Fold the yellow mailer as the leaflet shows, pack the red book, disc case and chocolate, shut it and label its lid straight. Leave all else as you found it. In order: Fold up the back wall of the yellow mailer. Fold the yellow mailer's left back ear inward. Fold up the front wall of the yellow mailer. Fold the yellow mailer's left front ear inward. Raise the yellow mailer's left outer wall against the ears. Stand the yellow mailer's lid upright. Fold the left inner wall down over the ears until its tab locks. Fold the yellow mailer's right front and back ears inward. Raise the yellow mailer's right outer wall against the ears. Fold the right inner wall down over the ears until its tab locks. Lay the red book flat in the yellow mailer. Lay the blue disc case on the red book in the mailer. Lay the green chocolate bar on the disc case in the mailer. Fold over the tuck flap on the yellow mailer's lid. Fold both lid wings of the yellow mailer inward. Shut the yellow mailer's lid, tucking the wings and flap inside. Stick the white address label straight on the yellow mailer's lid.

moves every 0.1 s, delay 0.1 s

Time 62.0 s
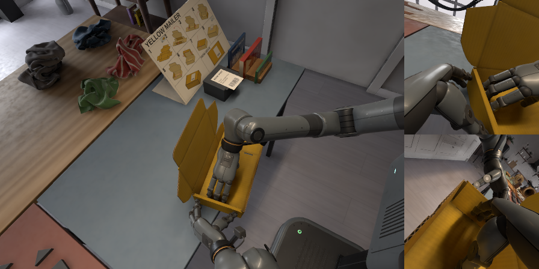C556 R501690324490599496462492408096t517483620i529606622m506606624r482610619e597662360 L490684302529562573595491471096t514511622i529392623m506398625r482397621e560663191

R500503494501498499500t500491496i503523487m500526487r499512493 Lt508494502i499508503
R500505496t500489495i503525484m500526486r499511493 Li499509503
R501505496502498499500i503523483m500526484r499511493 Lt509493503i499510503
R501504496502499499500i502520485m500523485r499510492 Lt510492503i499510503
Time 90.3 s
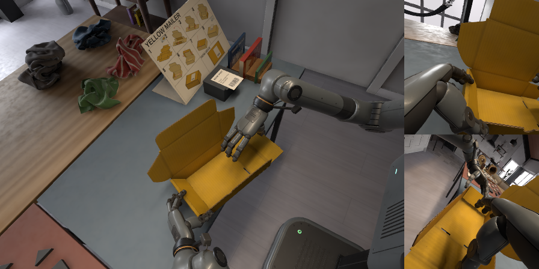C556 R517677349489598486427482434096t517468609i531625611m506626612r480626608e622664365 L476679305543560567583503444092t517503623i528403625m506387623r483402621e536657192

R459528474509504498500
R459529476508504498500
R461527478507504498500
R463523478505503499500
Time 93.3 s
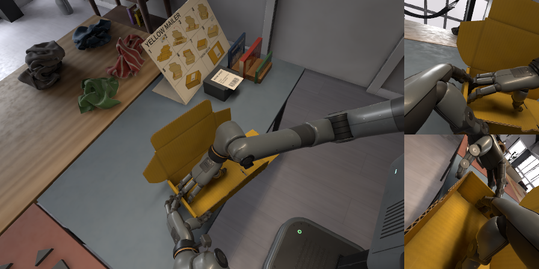C556 R484694325493600503421496439096t517468609i531625611m506631609r480626608e591661355 L475680304541560569584504446093t518502623i528400625m506384621r483402621e537657192

R520473489m500506496 L505513502
R513479491m500502499
Rm500493505
Rm500488508
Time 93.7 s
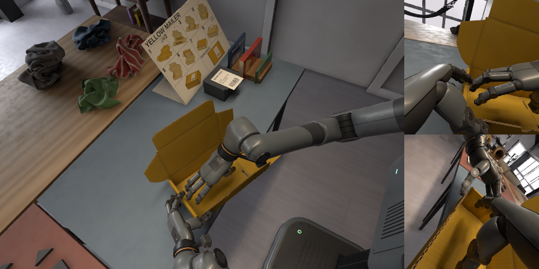C556 R491685321492600503421495439096t517468609i531625611m506639603r480626608e595663357 L475680304542560568584504445093t518502623i528401625m506384621r483402621e537657192

Rm500489507
Rm500493504
hold
R499495496t500503504i499495504m500494504r501494505
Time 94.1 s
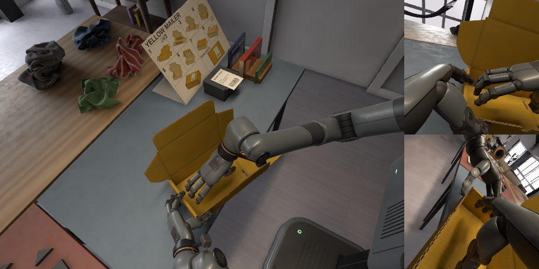C556 R491686322492600503421496439096t517468609i531625611m506627611r480626608e595663357 L475680304542560568584504445093t518502623i528402625m506385621r483402621e537657192

R500484487499500501500t500510507i499490508m500489508r501488509
R502476481499500502500t500512508i499489508m500488509r501487509
R502475480499500501500t500511506i499490507m500489508r501494504
R496480481498500501500m500495503r501495503
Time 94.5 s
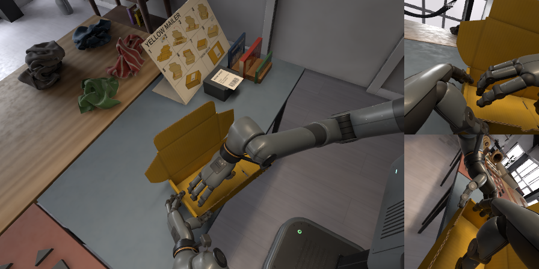C556 R492678315490600502421494439096t517477617i530615618m506616620r481615617e594663356 L475680304542560568584504445092t518502623i528402625m506385621r483402621e537657192

R486489483m500497502e483490503
R484500489t500502501i500498501e484489507
R490508496t499497499i500495502m500496501 L502512500
R496513499t499494497i500499500m500499500
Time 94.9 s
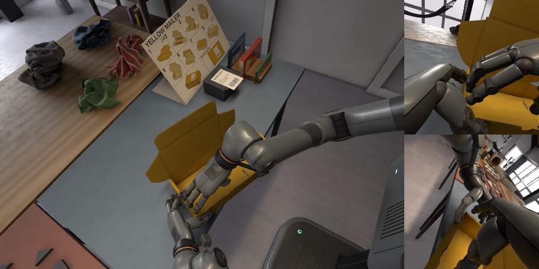C556 R488674309490599501421493439096t517483620i530610621m506612623r482611619e588659356 L475680305542560568583504445092t518502623i528402625m506385621r483402621e537657192

R499513501t500501500
R501513503t500503501i500502499
R501513503
R501512503
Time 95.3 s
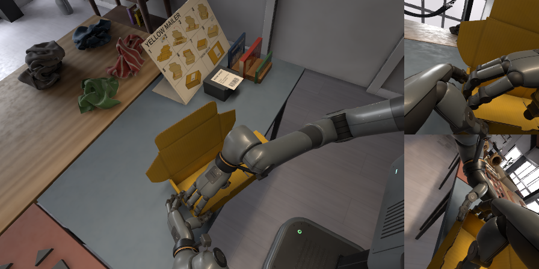C556 R488678309489599500421491439096t517482619i529610621m506612622r482611619e589660356 L475680305543560568583504445092t517502623i528402625m506385621r483402621e536657192

R500511502501500498500
Rm500497502
Rm500496502
Rm500495503
hold
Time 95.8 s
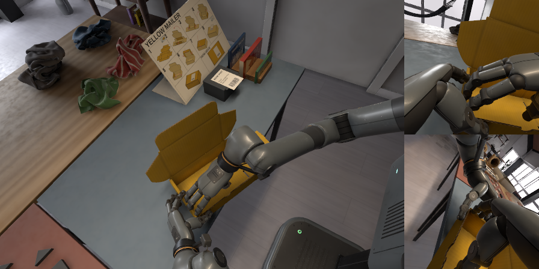C556 R488679309486599499422489439096t517483620i530610621m506614621r482611619e591661356 L475680305543560568583504445092t517502623i528402625m506385621r483402621e536657192

R498510501m500494503
Rm500493503
R498511501
R499509501m500493503 L501510500
R499505501m500493503 L501507499
R499500500m500492503 L500504499
R500496499m500492502 L500501499
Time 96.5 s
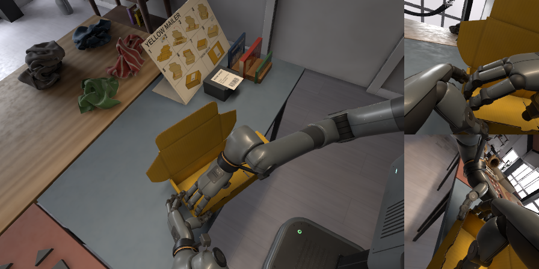C556 R488679309487599499422489439096t517483620i529610621m506613623r482611619e591661356 L475679305543560567583502444092t517502623i528402625m506385622r483402621e536657192

R500495499 L500499498
Li500501500
Rm500502499 Li500499500m500509502
Rm500505498 Lt502498500m500508502
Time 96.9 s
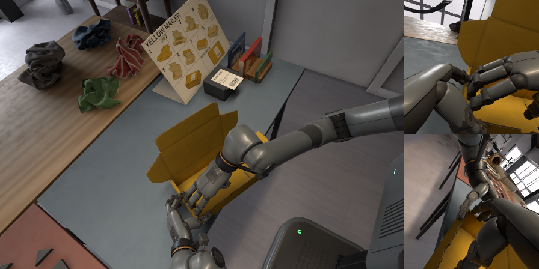C556 R488677309490599501421492439096t517483620i529610621m506605624r482611619e589661356 L475679304545560566583500444090t516503623i528405626m506387623r483402621e535656192

hold
Rm500503499
R500500501 L501502501
hold
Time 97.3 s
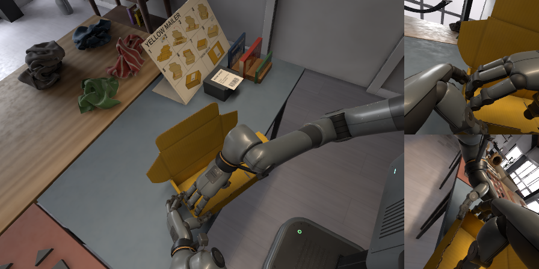C556 R488677309490599501421492439096t517483620i529610621m506610622r482611619e589660356 L475679304545560566583500444090t516502623i528404626m506387623r483402621e535656192

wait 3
R500501500
hold
R500500500
R500500500
hold
R502501502t500497498i500503498m500503498r500502498
R512503513501503498500t500491496i501508495m500509495r499508495
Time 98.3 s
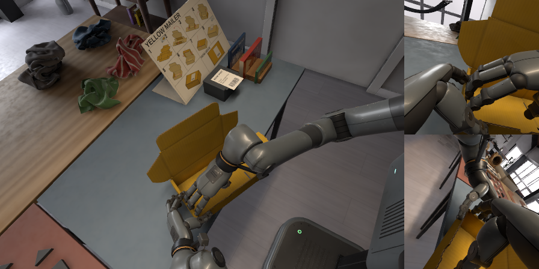C556 R488677309490599501421492439096t517483620i529610621m506611622r482611619e589660356 L475679304545560566583500444090t516502623i528404626m506387623r483402621e535656192

R521507524502505497500t500487494i502513491m500514491r499512492
R512513526502504498500t500488491i501512491m500511492r499509493
R498518523501501499500i501508494m500507494r499508494
R490520520 L500502500
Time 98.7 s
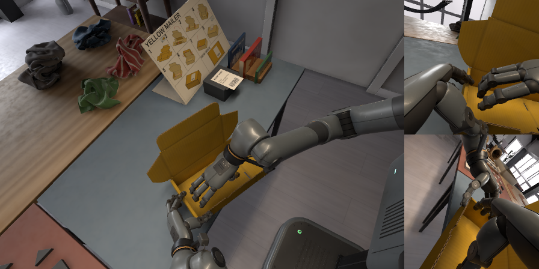C556 R494680317492600504418496443096t517471614i531621613m506623615r481621612e595662359 L475679304545560566583500444090t517502623i528404626m506387623r483402621e535656192

R488521518r500503498
R485523514
R483523509
R486514501
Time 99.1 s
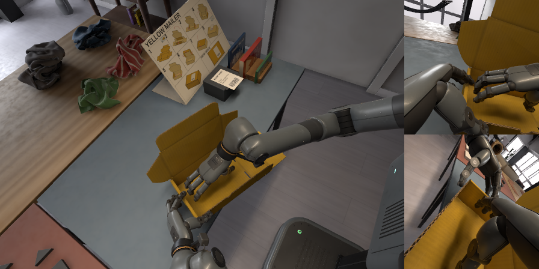C556 R489690325493600504418497442096t517468610i531625611m506626612r480626609e595661361 L475679304545560566583500444090t517502623i528404626m506387623r483402621e535656192

R490504496
R493500495 L501501501
R494500495 L503501502
R495500496m500502499
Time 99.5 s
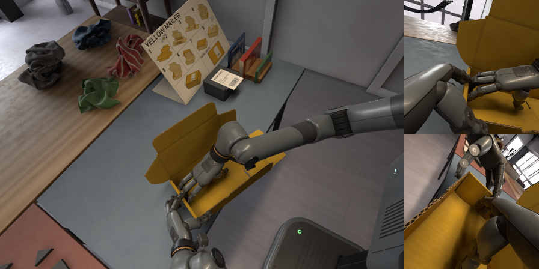C556 R484693324493600504418496443096t517468610i531625611m506624613r480626608e591660359 L475679304544560566583500444091t517502623i528403626m506387623r483402621e535656192

Rm500504498
hold
Rm500505497
R499500497m500506497 L506502504500501499500
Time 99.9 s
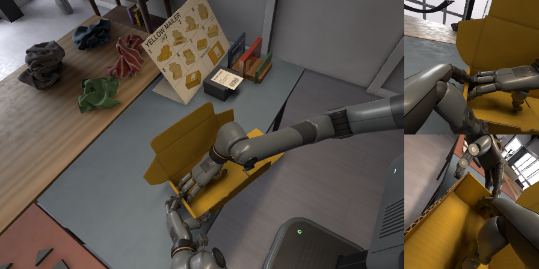C556 R483693324492600503418495443096t517468610i531625611m506623613r480626608e591660359 L475679304544560567584499445091t517502623i528401625m506386622r483402621e536656192

R503500499501495498500 L514502505500497499500
R509499501501489498500m500506497 L523501506500493499500
R512498502501487499500 L528501507500491499500
R512498503500487499500m500506497 L529500508500490499500
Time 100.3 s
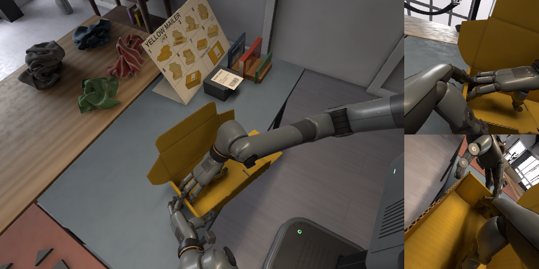C556 R484694325492600503421496439096t517468610i531625611m506625613r480626608e592659361 L477679304540561569587500450092t517502623i528401625m506385622r483402621e542658191

R512498503500486499500m500506496 L529500508500490499500
R511498503501487499500 L527500509500491500500
R511498503501487499500 L527499509500491500500
R510498502501488500500m500506496 L525499508500491499500
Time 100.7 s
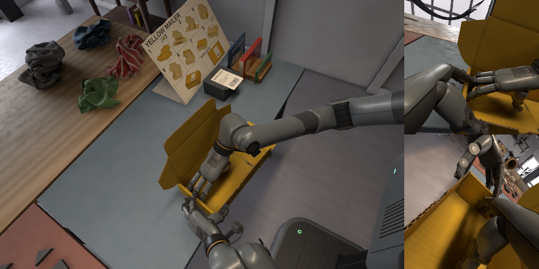C556 R491694328492600501436496424096t517468610i531625611m506625613r480626608e594658365 L488679306524561575595499469092t517502623i528401625m506385622r483402621e560666196

R506498500501492500500 L517499506501495500500
Rm500507496 L508499505501500500500
R498499496 L503500503
R498499495 L502500503
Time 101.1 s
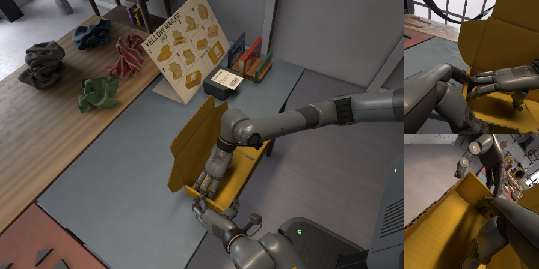C556 R494694330491600500445495417096t517468610i531625611m506625612r480626608e595656368 L494679307516562577598500480092t518502623i528401625m506385622r483402621e573668202

R499498496
R502498500 L502499502
R505498503 L501499500
R509495506 L500495496i500501500
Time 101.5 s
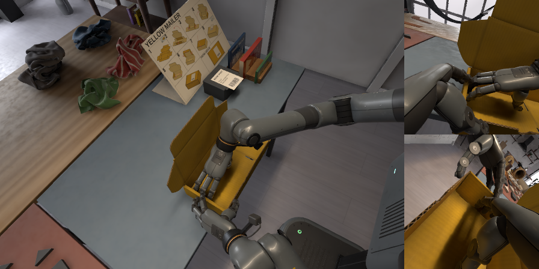C556 R494694330491600500445496417096t517468610i531625611m506627612r480626608e596656368 L494679307516561577598500480091t518502623i528402625m506386622r483402621e572668201

R513493508 L500491493
R511496506m500497501 L500493495
R505499503m500495503
Rm500495503 L500499500
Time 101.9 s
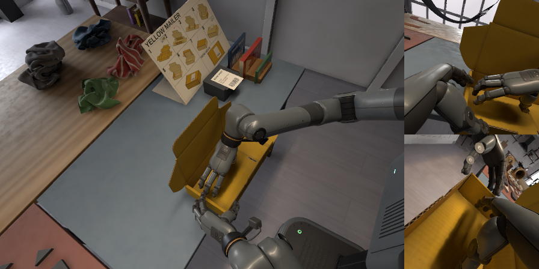C556 R498692332492600501445496417096t517468610i531625611m506631609r480626608e600656370 L494676305518561577598499478086t518501623i528403626m506395625r483402621e571667199

hold
hold
hold
hold
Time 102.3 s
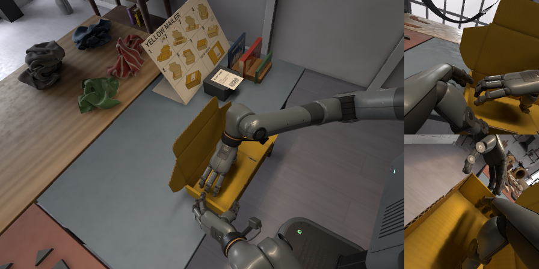C556 R498692333492600501445496417096t517468610i531625611m506627612r480626608e600656370 L494676305518561577598499478085t518501623i528403625m506395625r483402621e571667199

hold
L501500499
hold
hold
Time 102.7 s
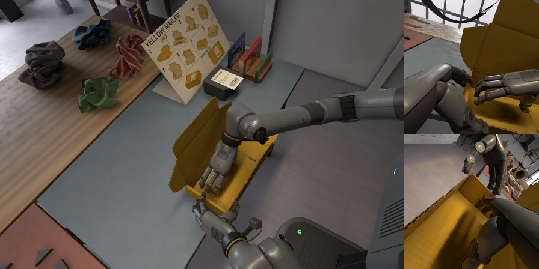C556 R498692333492600501445496417096t517468610i531625611m506626612r480626608e600656370 L494676305518561577598499478085t518501623i528403625m506395625r483402621e571667199

hold
R507478498500502499500t500501502i500497502m500497502r500497502 L496494492t499505501i500498499m500505500r500498500
R514459496499504499500t500504505i499495504m500495504r501495504 L492488485t499510500i501493499m500499500r499493500
R512459495499503500500t500504505m500495504r501495504 L492489484t499515497i501488496m500493498r499488498
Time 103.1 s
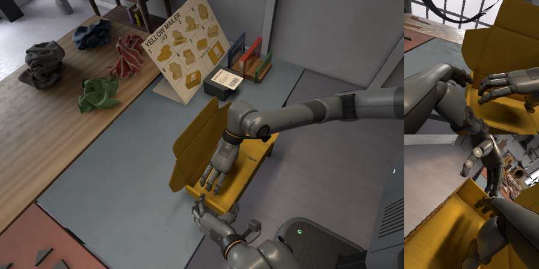C556 R500685332492600501443496418096t517469611i531623612m506625613r480625609e600656371 L493674303518561577598499478088t518504624i528402625m506398625r483401621e571666197

R507468494499501501500t500504504i499496504m500495504r501495504 L493493487t500516493i502484493m500486494r499486495
R503472494498500501500t500503502i500496503m500495503r500496503 L493494490t500516493i502486492m500487493r498485492
R502475495498500501500e496499500 L493495491499501500500i501490494m500490494r499491495
R506482502498504500500t500502500 L493495494497506502500r499494496
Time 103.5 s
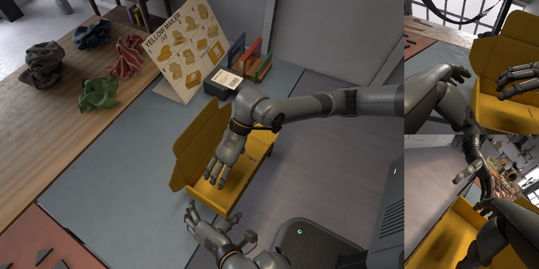C556 R503671330491600499442494419096t517474616i530618616m506619618r481619614e601654374 L490671297518561577597499478096t517523617i530385618m506384619r481384615e569664193

R511491510499508499500t500502501 L494494498494513505500
R513496514499509499500 L494494501492516506500
R512497515499509499500t500501500 L493495501492516506500
R512497515499510498500t499497499i500498501 L493495501493516506500
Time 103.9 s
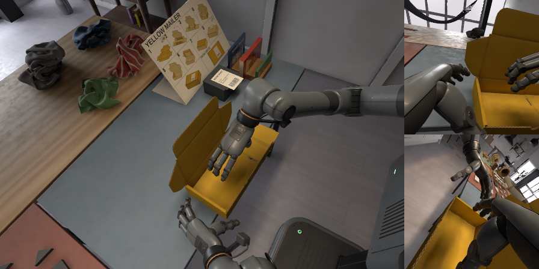C556 R508667334491600498433493426096t517476617i530617617m506617618r481618615e605655374 L488669296527570566591503459096t517526616i530381616m506380617r481380613e556658186

R512496514499510498500t499503502i500495502m500498501 L493494500493515506500
R512496514499509499500t500500499i500499500m500500501 L494495500492515506500
R512496514500509499500t500498498i500501499 L494495500492516506500
R513496515500509499500t500498498i500503499m500501500 L494495501492516505500
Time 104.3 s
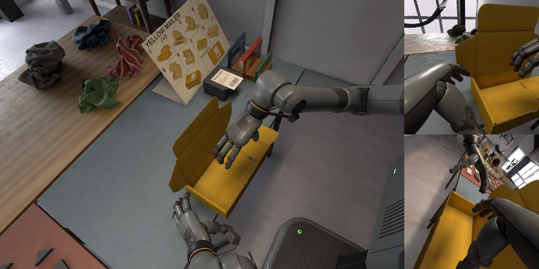C556 R513665341493600498423493437096t517478618i530614618m506617619r481618615e612655376 L485667296535579550578505438096t517526616i530381616m506380617r481380613e540650182

R512496515499509499500 L494494501492516505500
R512497514499510498500 L495495502493515506500
R512497514499510498500 L496496503493515507500
R512497515498511499500 L500497508494516507500
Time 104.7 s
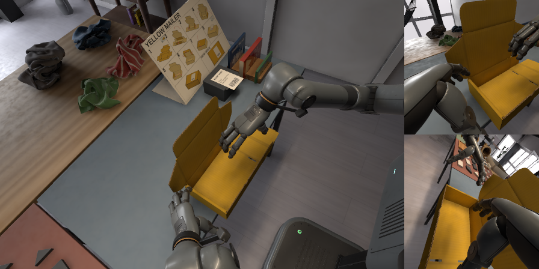C556 R518664347495600498415494448096t517476616i530617617m506617619r481618615e619655376 L483665296537586534563503422096t517526616i530381616m506380617r481380613e526643184

R511500518496513499500 L503498515495516507500
R510503519495514498500 L508501523496516508500
R509504520494515498500e515506491 L512503529497516510500
R509505521494516498500 L515504532498516510500
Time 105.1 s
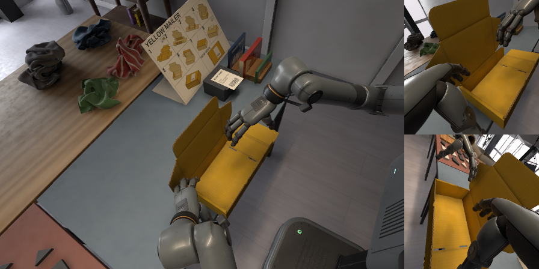C556 R523664355496600492405494468096t517476616i530617617m506617619r481618615e626656375 L485665303532593516539502408096t517526616i530381616m506380617r481380613e516640191

R509506520494516498500 L516504533499515509500
R509506520493516499500 L516503533500515509500
R509506521493517499500 L515504533499516510500
R509506521493517498500 L516504533499516510500
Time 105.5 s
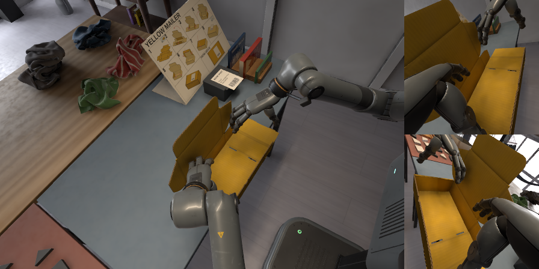C556 R527666364495598483400494494096t517476616i530617617m506617619r481618615e633659371 L491667317521598507515504401096t517526616i530381616m506380617r481380613e509642203

R509506520493516498500 L516504533499515510500
R509506520493516498500 L516505533499515510500
R508507520493516499500 L517507532499516509500
R505512521492514500500 L518513527500517507500
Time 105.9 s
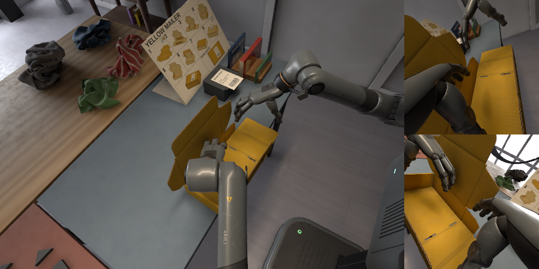C556 R531669373493596473402498519096t517476616i530617617m506617619r481618615e637661367 L497670332507600501491502400096t517526616i530381616m506380617r481380613e503642219

R502518521491511501500 L519519522500518505500
R498524519490508503500 L519527516500518503500
R494528519489507504500 L521533512501518501500
R493530519489506504500 L522535510501518500500
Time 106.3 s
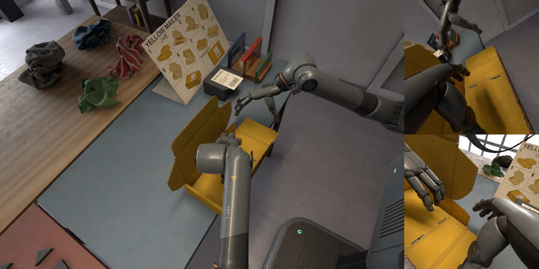C556 R530678381485591461406500535096t517476616i530617617m506617619r481618615e639663362 L506680341500600499463499407096t517526616i530381616m506380617r481380613e502643230

R494527518489506504500 L520533508500517500500
R496517511493504503500 L512520505500510500500
R499506504 L504506502
L501500499
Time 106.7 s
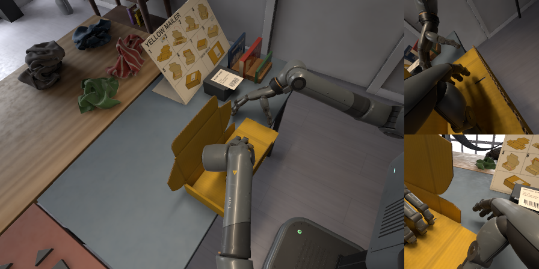C556 R528687387478584450409501541096t517476616i530617617m506617619r481618615e637665359 L512691344500600500446500416096t517526616i530381616m506380617r481380613e504646236

hold
hold
hold
R495504491501499501500 L499505501500501500500
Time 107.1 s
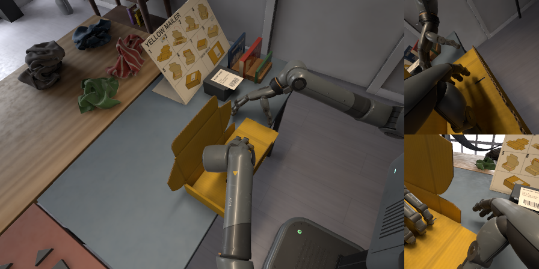C556 R528687387478584451409501541096t517476616i530617617m506617619r481618615e637665359 L512691344500600500446500416096t517526616i530381616m506380617r481380613e504646236

R491508482502497501500 L498511501501502499500
R490506480501497500500 L499514500
R493503482 L500513500
R506501478499501500500 L500508500
